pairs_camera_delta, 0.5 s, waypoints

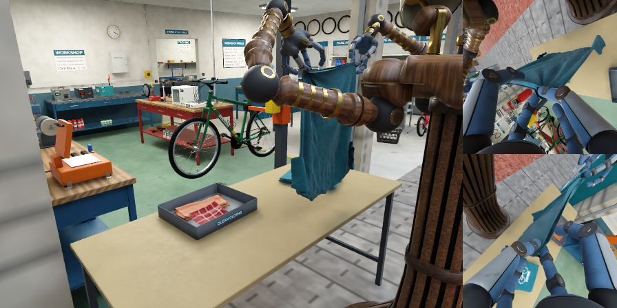R 622 -456 1561, -49 84 -24, -67 -18 72, 0, tips 0 -10 182, 55 0 179, 0 8 183, -55 0 178. L 321 -367 1308, 55 56 61, -20 81 -56, 1, tips 0 8 179, 55 0 179, 0 -12 179, -55 0 179. Base. Camera 789, -3 -96 -29

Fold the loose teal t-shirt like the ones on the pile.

R: position x=+45 y=+33 z=-42 rotation rx=-4.2 ry=-0.6 rz=-0.5 thumb thumb_x=+0 thumb_y=+35 thumb_z=-27 index index_x=+0 index_y=+0 index_z=+0 middle middle_x=+0 middle_y=-52 middle_z=-41 ring ring_x=+0 ring_y=+0 ring_z=+0 | L: position x=+44 y=+34 z=-42 rotation rx=+0.4 ry=+2.1 rz=-3.8 grip=-1 thumb thumb_x=+0 thumb_y=-29 thumb_z=-22 index index_x=+1 index_y=+0 index_z=+1 middle middle_x=+1 middle_y=+41 middle_z=-34 ring ring_x=-1 ring_y=+0 ring_z=+1 | base forward=+0 left=+0 turn_left=+0.0
